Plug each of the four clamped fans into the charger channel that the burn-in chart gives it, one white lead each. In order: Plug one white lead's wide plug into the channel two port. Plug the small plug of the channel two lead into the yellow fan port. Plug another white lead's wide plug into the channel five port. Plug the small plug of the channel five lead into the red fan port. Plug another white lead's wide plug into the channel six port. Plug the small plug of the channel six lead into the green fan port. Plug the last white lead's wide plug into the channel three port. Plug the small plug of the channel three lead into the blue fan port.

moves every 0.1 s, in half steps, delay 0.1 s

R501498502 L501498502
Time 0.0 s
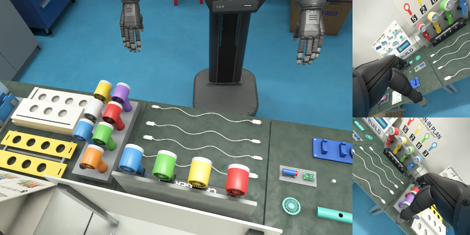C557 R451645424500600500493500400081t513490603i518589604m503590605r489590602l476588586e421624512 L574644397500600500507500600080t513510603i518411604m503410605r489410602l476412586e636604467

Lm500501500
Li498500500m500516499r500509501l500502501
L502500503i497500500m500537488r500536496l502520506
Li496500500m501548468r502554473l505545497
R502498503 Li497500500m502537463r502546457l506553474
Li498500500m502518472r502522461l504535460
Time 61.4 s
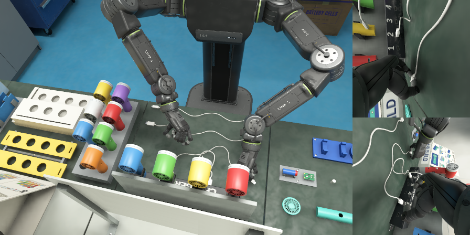C557 R476703354466576445585501448030t513510591i513569591m506536562r492533555l482533550e439621438 L540726325539577449579500561006t516476591i515452594m506462553r492463546l482465543e600660396

Lt499508500i499488499m500501503r500502503l500502502
Lt498511501i498481497m500502506r500501503l500501502
Lt496513501i497477495m500502506r500502506l500502505
Lt496513500i498488498m500501506r500501503l500500503
Lt497510499i500498500r500502503l500501502
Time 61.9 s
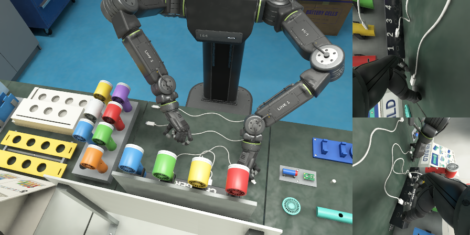C557 R476703354466576445585501448030t513510591i513569591m506536562r492533555l482533550e439621438 L540726326539577449579500561028t513489592i513431590m506464558r492465551l482467546e600660396

Lt499502499m500499503r500501503l500500501
Lt501496499l500500501
Lt501493499
Li500501500r500500502l501500502
hold
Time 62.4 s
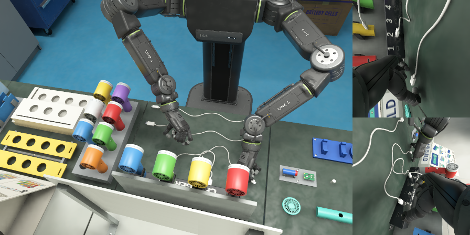C557 R476703354466576445585501448030t513510591i513569591m506536562r492533555l482533550e439621438 L540726326539577449579500561029t512489591i513433591m506463562r492467554l482467548e600660396

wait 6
L498490501
L497476502
L495466504
L495462506
L496468505e497480500
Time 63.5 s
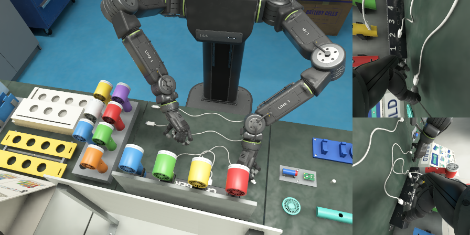C557 R476703354466576445585501448030t513510591i513569591m506536562r492533555l482533550e439621438 L539724326539577449579500561027t512488590i513433591m506463562r492467556l482467549e601659396

Le497486500
hold
hold
L500498503
hold
hold
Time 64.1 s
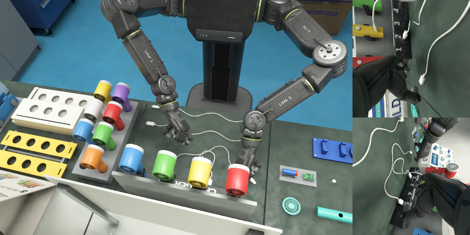C557 R476703354466576445585501448030t513510591i513569591m506536562r492533555l482533550e439621438 L539720326539577449579500561027t512488590i513433591m506463562r492467556l482467549e601656396

hold
L504510499500498500500t501496500i500505500
L510522497
L510530497500496500500t501496500
L507532500i501505500
L501526502t500498500i500505500
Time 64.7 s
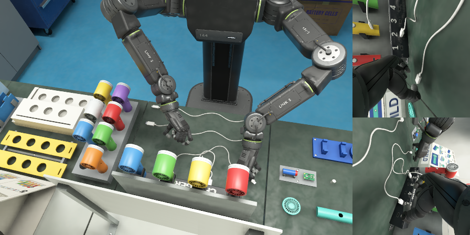C557 R476703354466576445585501448030t513510591i513569591m506536562r492533555l482533550e439621438 L540723325540577450578500562021t513484590i514438591m506463562r492467556l482467549e601658396

L500520503t500500501
L500512503t500504500i501505500
L500506503i501505500
hold
L500502503i500504500
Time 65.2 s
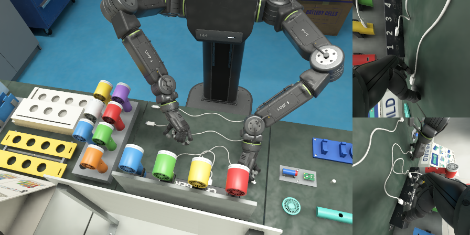C557 R476703354466576445585501448030t513510591i513569591m506536562r492533555l482533550e439621438 L540727325540577450578500563019t513486590i515445591m506463562r492467556l482467549e600660396

Li500504500
L501502502i501504500
Li501504500
Li501504500
Li500504500
Li500504500
Li500504501
Li501504501
Li501504500
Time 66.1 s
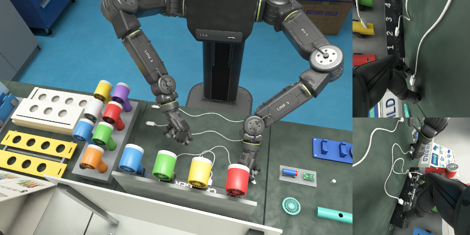C557 R476703354466576445585501448030t513510591i513569591m506536562r492533555l482533550e439621438 L540727325540577450578500563016t513487590i515453591m506463562r492467556l482467549e600660396

L502506503i501505500
Lt500498500i500502499
L502508503t500495499i500504498m500500498r500500498l500500499
Lt501492499i501505497m500500497r500500497l500500498
Lt500493499
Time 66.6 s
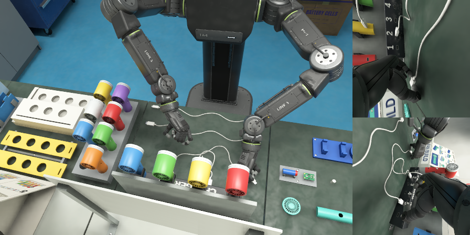C557 R476703354466576445585501448030t513510591i513569591m506536562r492533555l482533550e439621438 L540727325540577450578500563012t513484590i516456590m506463561r492467555l482467549e600660396

Lt501495499i501505498m500500497r500500497l500500498
Lt501496499i501506498m500500497l501500498
Lt500496499r500500498
Lm500500497r500500498l500500498
Lr500500498
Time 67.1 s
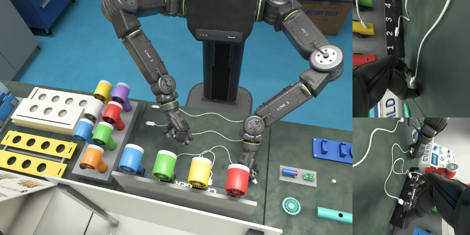C557 R476703354466576445585500448030t513510591i513569591m506536562r492533555l482533550e439621438 L540727326540577450578500563006t514479590i516457590m506463557r492467551l483467546e600660396

Lm500500498r500500498l500500498
Lt501494498i502510495m500500498r500499498l500499499
R500498503500502500500 L503500500t502486494i504516489m500500499r500499499
R500498507 L500488500500502500500t503478488i506522480
R500498507500504500500e495502504 L494464502500512500500t503478487i506523478m500499499r499499499l500499499e507474502
R502496509500504500500e492506503 L486438508500526500500t503476484i507525474e516456508
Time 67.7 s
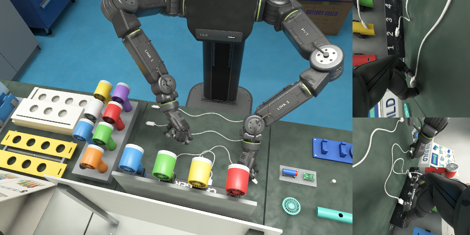C557 R476703355466576445585501447030t513510591i513569591m506536562r492533555l482533550e439621438 L540726326540577450578500562005t514477592i516456592m506463554r492466549l482466544e600660396

R503494510500506500500e491506502 L479416521498536501500t502480487i506524478e528444514
R502494513 L477410533500542500500t501485490i505521482m500500499r500499499l500499499
R503496510500504500500 L477412543500546500500t500484489i505522481l500500499
R502498509500504500500e493508500 L476416548500548500500t501482487i506524478r500499499
R502498509500504500500e490510500 L476418551500548500500t501479485i507525475r500499499
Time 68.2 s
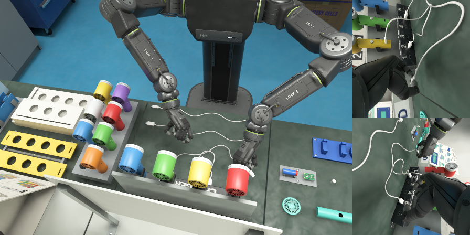C557 R476703356464576446583501445030t513510591i513569591m506536562r492533555l482533550e437622439 L536712329528577442590500543004t515476593i516456593m506462553r491465547l482464543e606650398

R502498509500504500500e488512501 L476420551500548500500t501477483i507526472
R502498509500504500500e490510500 L475424544500546500500
R500498507e490510500 L475436529500548500500e508458517
R500498507499504498500 L473458498500546500500e494492499
R500498507 L471482462500546500500e483536480
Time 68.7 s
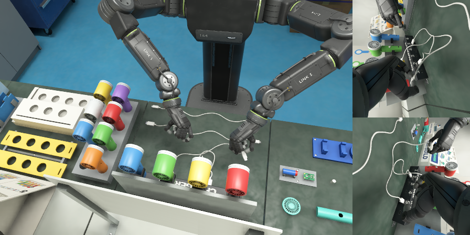C557 R477702358462576447582501442030t513510591i513569591m506536562r492533555l482533550e435623439 L530697338507576436599500511004t515475592i516455593m506462552r492464547l481465542e611639404

R500498507500504500500e490510500 L470502437501546502500e469572466
Re490512500 L469510426500544503500
R501498504 L474516429500534503500
R500498507500502500500 L477520437500524503500
Re490514500 L484520449498512501500
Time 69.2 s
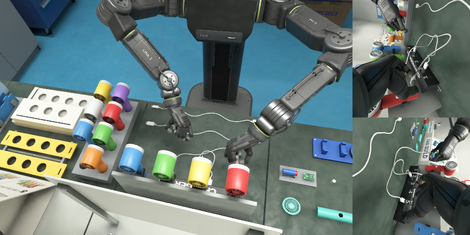C557 R477702358461576448581501441030t513510591i513569591m506536562r492533555l482533550e433625440 L524696327488577437598500481004t515475592i516455593m506462552r492464547l481465542e605650398

R500496507 L488516461
R501498504500502500500 L493510478t501479484i507527470
L497504490
Lt500483488i506525475
Lt499488491i505523480m500499499r500499499
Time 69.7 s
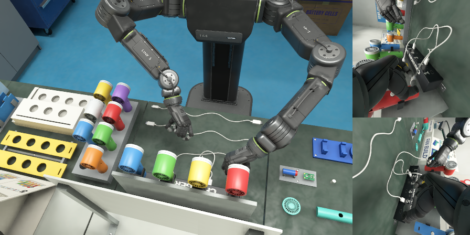C557 R477702359461576449580501440030t513510591i513569591m506536562r492533555l482533550e432626440 L521699319484577438597500476004t515475592i516455593m506462552r492464547l481465542e598657395

Lt498493494i504520484
hold
Lm500501500
hold
L500498503
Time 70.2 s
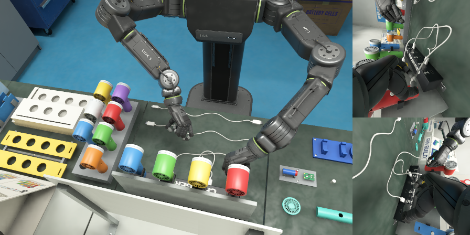C557 R477702359461576449580501440030t513510591i513569591m506536562r492533555l482533550e432626440 L521699319484577438597500476005t513476592i516456593m506461552r492463546l481465542e598657395

Li504518485m500500501r500500501
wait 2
L499498496506500505500
L498496491512500509500
L498498487513500508500
L498496487
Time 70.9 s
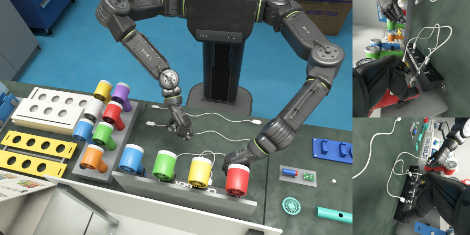C557 R477702359461576449580501440030t513510591i513569591m506536562r492533555l482533550e432626440 L521699318483578440597503476005t513476592i516456593m506462553r492463547l482465542e597658395

L500498490
L501498492t499490494i504519483
L504500492t500487492i505521481
L506500491t500484491i505522479
L507500492t501482489i506523477
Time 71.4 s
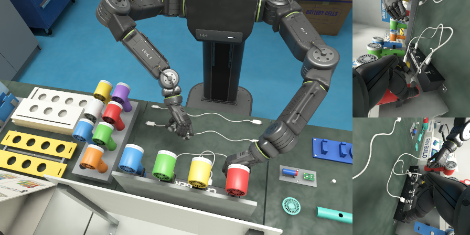C557 R477702359461576449580500440030t513510591i513569591m506536562r492533555l482533550e432626440 L521699317481580443597505476005t513477592i516456592m506462553r492463547l482465542e594659394

L508502491499498498500t501479487i506525474
L506502491496498495500t502477485i506525473
L503502488497498492500
L499502486496500491500
L498502487497500490500t502478486
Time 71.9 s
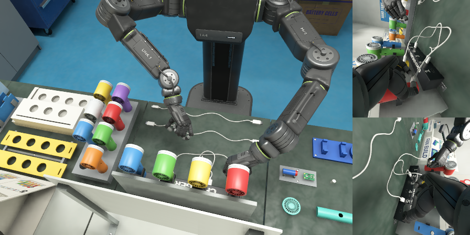C557 R477702359461576449580500440030t513510591i513569591m506536562r492533555l482533550e432627440 L522699316483580442597503476004t513476592i516455592m506462553r492463547l482465542e593659394

L498502487496500488500
L496504485496498488500
L497504482
L496504485499500496500
Lt503477483i506526477
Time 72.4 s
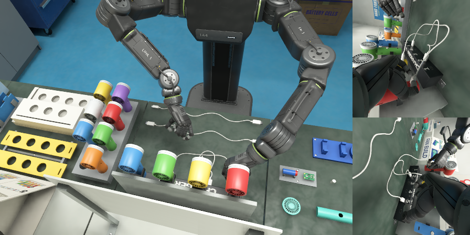C557 R477702359461576449580501440030t513510591i513569591m506536562r492533555l482533550e432627440 L521699315489580440597496476004t514475592i516455592m506462553r492463547l482465542e590658393

hold
R499502498
hold
hold
L501502494t500480489i505522483
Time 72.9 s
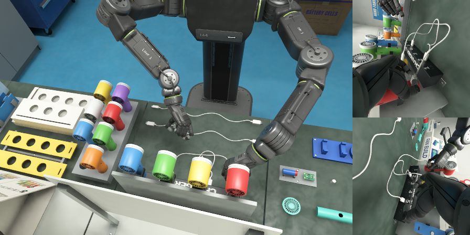C557 R477702359461576449580501440030t513510591i513569591m506536562r492533555l482533550e432627440 L521699314489580440597495476004t517475591i516454592m506462553r492463547l482465542e589658393

L500502497t500493497i502509496
L502502499t500501500i500499500
L502502503t500502500
L506502518498500504500t499502500i495498499e526496505
L510502530495500506500t499503500i498498500e547494512
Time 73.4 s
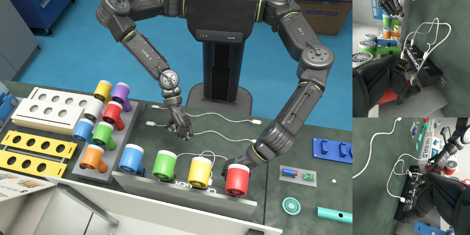C557 R477702359461576449580501440030t513510591i513569591m506536562r492533555l482533550e432627440 L521700314489580440597496476006t518476592i517453593m506462553r492463547l482465542e589658393

L515502539493500510500t499505499i499493499m500500501r500501501l500500501
L515500536494500509500t498505499i499491499m500501505r500502504l500501503
L511502527t498501499i499493499r500501503l501503504
L504500515t498497500i499497500m499500505r500502505l500501504
Lt499496500m499500505r500500503l500500502
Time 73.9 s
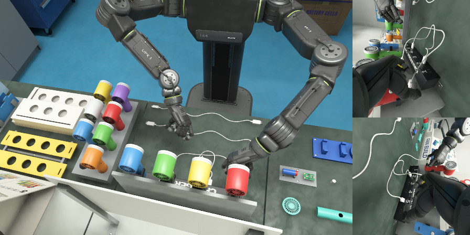C557 R477702359461576449580501440030t513510591i513569591m506536562r492533555l482533550e432626440 L524700319485577438597500476015t516481591i515444592m506463557r492465550l482467545e599657395

Lt499497500r500500503l500500501
L500498503498500501500m500501503r500500502l501500501
hold
Lm500500501r500500501l500500501
Lr500500501l500500501
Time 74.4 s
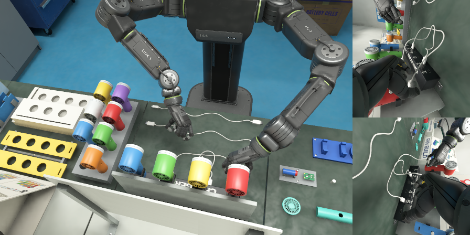C557 R477702359461576449580501440030t513510591i513569591m506536562r492533555l482533550e432626440 L524700319484576437597500476010t514477591i514444592m505464562r492466554l482467548e600657396

Lt500496500i500505500r500501502l500500502
L500500500
L499500498t500496500i501505500
L499498498t500497500i501506500
L499498498
L499498498
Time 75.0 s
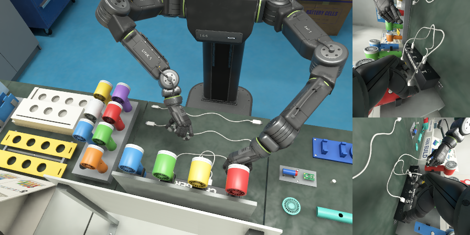C557 R477702359461576449580501440030t513510591i513569591m506536562r492533555l482533550e432626440 L524700319484576437597500476004t515473591i515449592m505463562r492467556l482467550e600657396

L499498496t500498500
L498498494t500497500
L497498492
L497500490t500500499i500503499r500500499
L497500490t500498500i500500499
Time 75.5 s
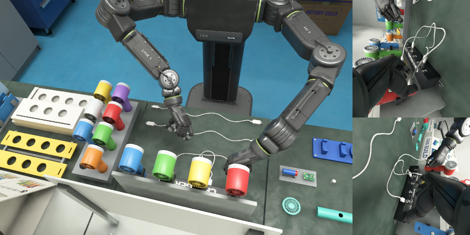C557 R477702359461576449580501440030t513510591i513569591m506536562r492533555l482533550e432626440 L523700318484576437597500476000t515470591i516453592m505463562r492467556l482467550e598658395

L496500488
L498500484500500500500
L495500481i499499501
L497500480t498499500i500501501
Lt498496498i500504499m500500498r500499499l500500499
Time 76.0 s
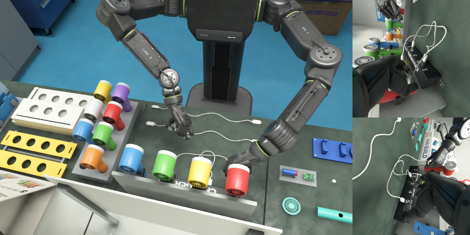C557 R477702360461576449580500440030t513510591i513569591m506536562r492533555l482533550e432627440 L523700316484577438597500476000t517468590i516453590m505463562r492467555l482467550e596659395

Lt499492496i501507497m500500497r500500497l500500498
Lt499490495i501509497l501500498
Lt498489495i501509497m500500497r500500498l501500498
Lt498489495i501509497r500500498l501499498
L499502486t498491496i500507498m500500497r500500498l500500498
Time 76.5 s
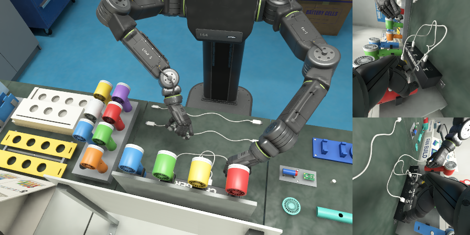C557 R477702360461576449580501440030t513510591i513569591m506536562r492533555l482533550e432627440 L523700316484577438597500475000t519466587i517457587m505463559r492466552l482467548e595660394

R496502501500504500500e491508502 L499502488t498494498i500505499
R489506508500512500500e480522503 L500502493t497503502i499497502m500500501r500500501l501500501
R480510517500522500500e469532506 L500500500t496515504i498485504m500500505l500500501
R475512524500528500500e468536507 L502498506t495521504i497477504
R473510528500530500500e468542507 L503486518t494523503i497474504m500500504r499499503l500500501
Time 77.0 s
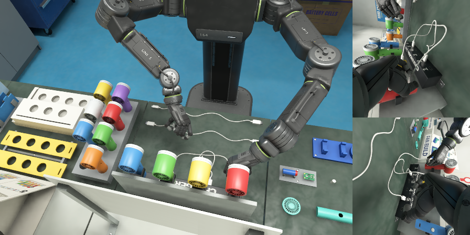C557 R476702361458576451577500436030t513510591i513569591m506536562r492533555l482533550e429629440 L523700316484576438597500476000t518467588i517456587m505463558r492466552l483466547e595659394

R475510529500532500500e471544505 L510466540500496500500t494520501i496481502l500500501
R474508532498532501500e475540504 L516452568499490498500t498507499i498494500l500500501
R475508534498532501500 L523454593499476498500i499501500r500500502l500500501e571408537
R474508532498530501500 L525472606500462500500t501498500l500500501e561390544
R475510529500530500500 L527490608503454500500l500500501e549400545
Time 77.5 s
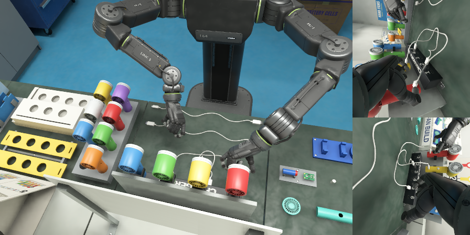C557 R470705366448576461561500420030t513510591i513569591m506536562r492533555l482533550e424637442 L525695324488576436598499481030t513490591i513431592m505463562r491466555l482466548e605651398

R473512528500532500500 L525502602504452502500t500499500l500500501e541438537
R473510528500532500500 L524512582504452502500t500499500e533482523
R475510529500532500500 L524520562501450502500e522512509
R475510529500532500500 L525526546498450501500e513524500
R475510529501532502500e510496493 L523526537498448501500
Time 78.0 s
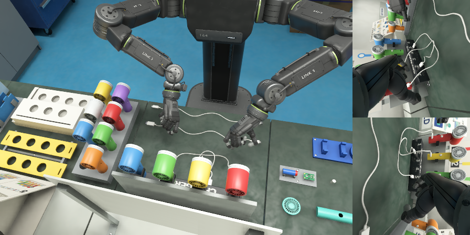C557 R465707372441576473542500409030t513510591i513569591m506536562r492533555l482533550e423638442 L531695342509577437599499514027t513488591i513433592m505463562r491466556l482466549e614639405

R473510528501532502500e511494492 L522526536498448501500
R473508528501532502500 L524526535500450500500
R473508528500532500500 L525530536500450500500
R473510528500530500500e514490492 L525530536500450500500
R472510529500530500500e520480490 L525530536500450500500e468506484
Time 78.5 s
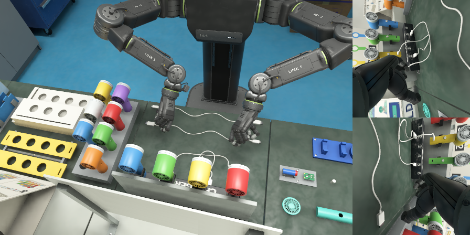C557 R459709378437576487521500402030t513510591i513569591m506536562r492533555l482533550e424638441 L537701349530577443588500547027t513488591i513433592m505463562r491466556l482466549e614644403

R472510529500530503500e524472489 L527530535500448500500e464500482
R473510531501532502500e524476489 L525530536502448499500e455492481
R473510528500532500500e529474488 L527530535502448499500e448480481
R474514525500532500500e533474487 L525530536502450499500e437464483
R474518522498532501500e535478483 L525534533502450499500e420444488
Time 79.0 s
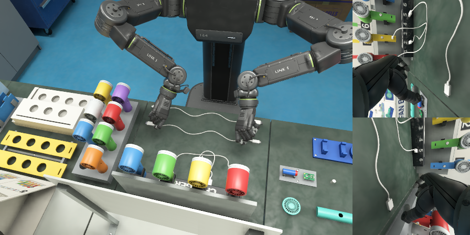C557 R454712384435576500500500400030t513510591i513569591m506536562r492533555l482533550e428634439 L543707357548577458566501575027t513488591i513433592m505463562r491466556l482466549e607644400

R476528518500530500500e534492479 L527538529500450497500e406436491
R480532513500526500500e530502477 L527544519500452497500e404446493
R483536508500522500500e525510476 L527548509500456497500e417474490
R488530504500516500500e520514480 L521546501499466498500e439496489
R494518502 L514532499e464506492
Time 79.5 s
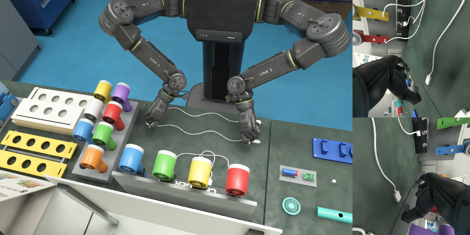C557 R449717388437576513480500402030t513510591i513569591m506536562r492533555l482533550e434631436 L548716362559577476538500593027t513488591i513433592m505463562r491466556l482466549e591634398

L508516501500490500500e482506496
L502504503
hold
hold
R501500502
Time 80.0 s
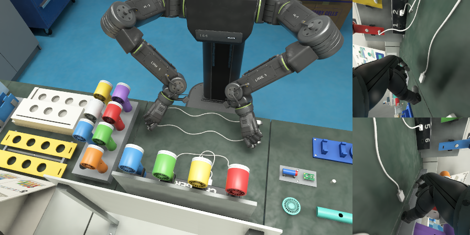C557 R448720388437576515476500403030t513510591i513569591m506536562r492533555l482533550e435632434 L550720362561577481529500596027t513488591i513433592m505463562r491466556l482466549e587634397

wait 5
L503500500
hold
hold
hold
hold
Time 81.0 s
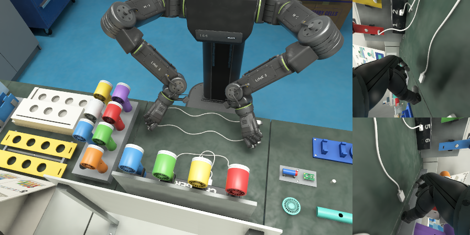C557 R448720388437576515476500403030t513510591i513569591m506536562r492533555l482533550e435633434 L550720362561577481529500596027t513488591i513433592m505463562r491466556l482466549e587635397

R500502503t500505500i500496500e508498494 L501502502t501496500i501505500l501501501e493498500
R498506501t501505500i501495500e514496492 L501506502t501495500e487494500
R498508501t501506500e518494491 L501508502i501505500e483492500
R498510501i501495500e518496491 L502510503i500505500e480494500
R497512502500502500500i500495500e514500492 L502510503500498500500i500505500e482498499
R498512501 L501512504500494500500t500499500
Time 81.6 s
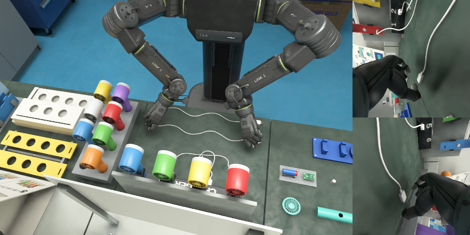C557 R448721388437576515476500403021t514516591i514563591m506536562r492533555l482533550e438631433 L551722362562577481529500596019t514483591i514440592m505463562r492466556l482467550e585633397

R500518503t500501500 L501516502500492500500t500499499i501503499r500500499
R500522503t500502500i500499500 L501522502500492500500t501490497i502511495m500500498r500500498l500500498
R500520503t500503500 L501520502t500496500i500501500m500500501r500501500l500499500
R500516503t500502499i501496499 L501516502t500494499i500505499m500500499r500500499l500500499
R501508502i500500501 Lt500502502i499494503m500500501r500500501l500500501
